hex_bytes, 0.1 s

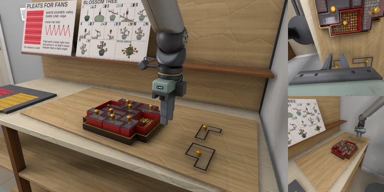R 70 241 494, 0 100 0, 51 0 86, 24. Base. Camera 346, 0 33 94, 100 -1 0

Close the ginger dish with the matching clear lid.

6C57EF86A80380580AC71800800800
